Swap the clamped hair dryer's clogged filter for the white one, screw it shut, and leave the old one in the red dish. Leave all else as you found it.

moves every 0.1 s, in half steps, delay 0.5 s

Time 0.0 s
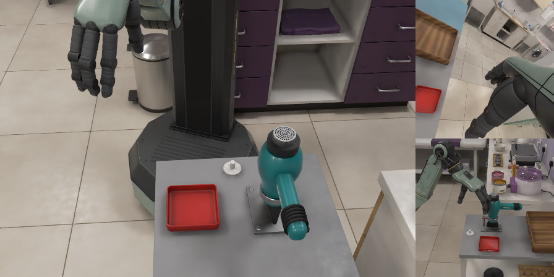C543 R462603411500600500469500405115t519487648i527625649m505626650r484626645e472616491

hold
Rm500498500
Ri497500500m500477498r500488501
Ri495500500m501448482r500451492
Ri493500499m502437455r502430465
Rm502455450r503442438
Rm502481466r503474446
Rm501496487
Rm500499493r500500492
Rm500500494
B505500500
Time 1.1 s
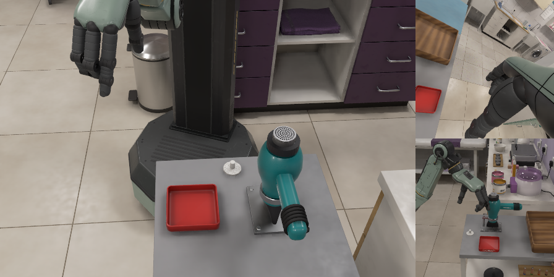C543 R462603411500600500469500405086t519487647i521622649m506562617r484561622e472616491

B516500500
B530500499
B541500499
B546500499
B544500499
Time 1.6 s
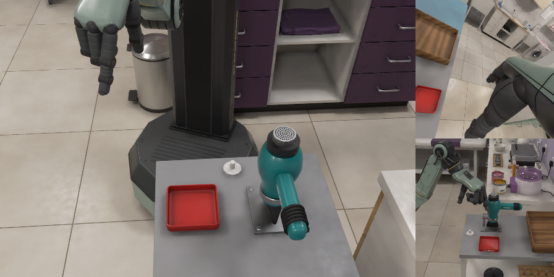C543 R462603411500600500469500405081t520487647i520621650m508553590r486548580e472616490

B536500499
B524500499
hold
hold
hold
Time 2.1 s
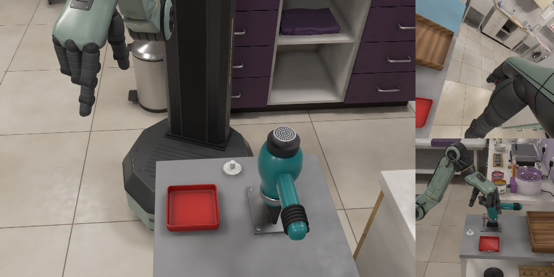C543 R455604390500600500468500405081t520487647i520621650m508553590r486548580e465616471

hold
hold
hold
hold
hold
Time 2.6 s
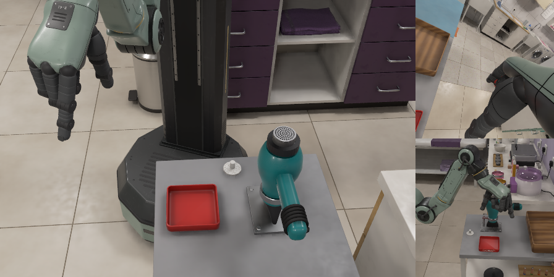C543 R453603385500600500468500405081t520487647i520621650m508553590r486548580e463616465

hold
hold
R500500498
R500492500e500492500
R500478502e500478500
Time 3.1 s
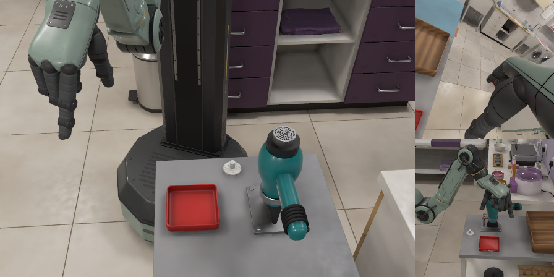C543 R453603385500600500468500405081t520487647i520621650m508553590r486548580e463616465

R500464502e500464500
R500454500e500456498
R500448500e500452494
R500454500e500456496
R500460500e500460500
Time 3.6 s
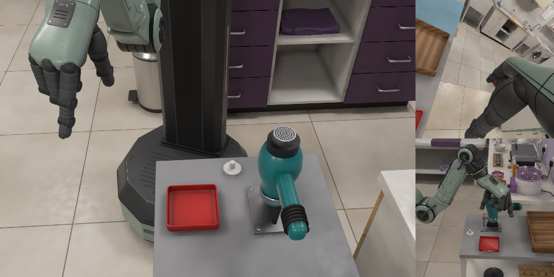C543 R453602385500600500468500405081t520487647i520621650m508553590r486548580e463613465

R500460500e500460500
R500460500e500460500
R500458500e500460500
R500460500e500460500
R500460500e500460500
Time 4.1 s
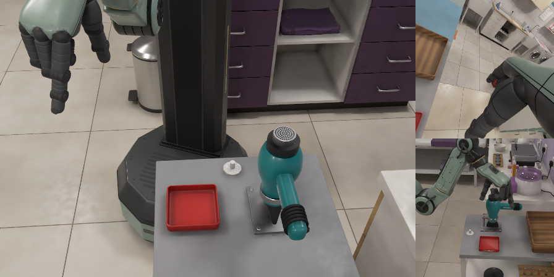C543 R453589385500600500468500405081t520487647i520621650m508553590r486548580e463601464

R500462500e500462502
R500464500e500462502
R500470500e500466506
R500482500e500478506
hold
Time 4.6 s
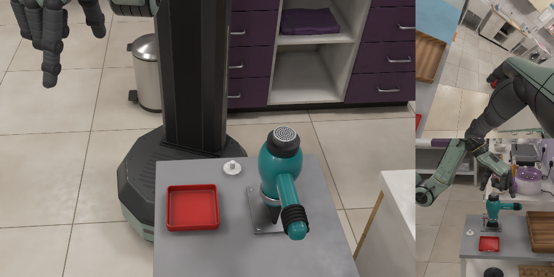C543 R453577385500600500468500405081t520487647i520621650m508553590r486548580e463590464

hold
hold
hold
hold
R514508498502504498500t500503501i500497500
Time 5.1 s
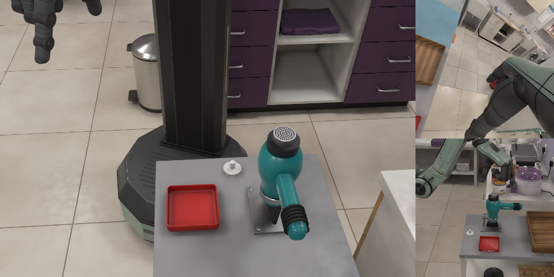C543 R453571385500600500468500405081t520487647i520621650m508553590r486548580e463583465

R532520494504508496500t500507501i500494500
R558532492506514494500t500510501i500492500
R578542489506520494500t500510500i500493499
R592550491508524494500t500510500i500493499
R600556497508526496500t500505500i500497500
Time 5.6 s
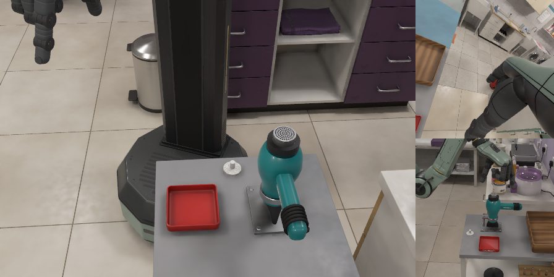C543 R453571385500600500468500405081t520487647i520620650m508553590r486548580e463583465

R600556501506526498500t500505500i500497500
R600556505504526500500t500502500i500497500r500500499
R600556511502526502500t500509500i500490500m500500498r500501497
R600556517500524504500t500502500i499500500m500499500r500501500
R600556523498524506500i500503500m500500501r500500501
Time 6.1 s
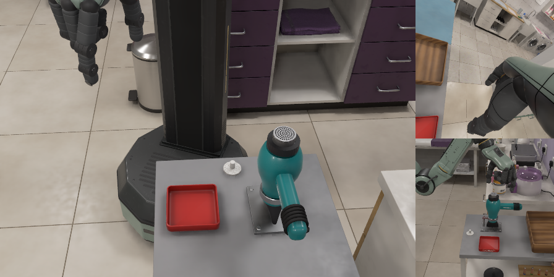C543 R473582383507600506452508413059t520502649i520607650m508553590r486548580e477585467

R598554527496524508500m500500501
R588546529494522508500
R574540529492518508500
R552528524494512506500
R530516514496506504500
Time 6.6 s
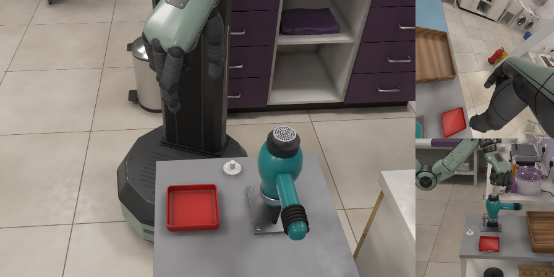C543 R500598386507600507432509428050t520508649i519602650m508552589r486549579e494589474

R512506506
hold
hold
R514510496500504498500t500502500i500499500
R528522492500508498500t500504500i500497500
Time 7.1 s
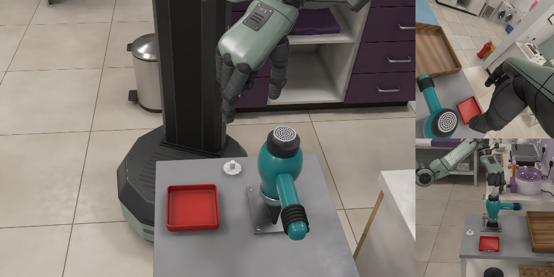C543 R520609392500600500420500440054t520506649i520605650m508552590r486548580e505591481

R542536494500520500500t500508500i500493500m500500497r500500497
R550544496500532500500t500501500i500499500m501500500r500500499
R546546504500534500500t500498500i500502500m500500501r500500501
R536546514500530500500
R520540514500520500500r500500501
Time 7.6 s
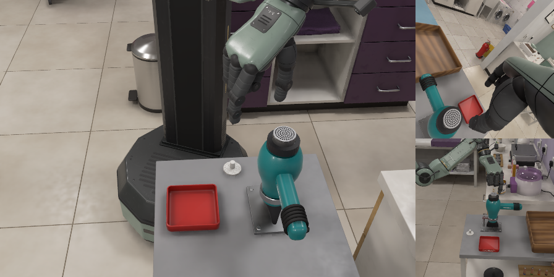C543 R523611392500600500418500442052t520507649i520605650m508552590r486548580e507590481

R508530508
R500520502
hold
hold
hold
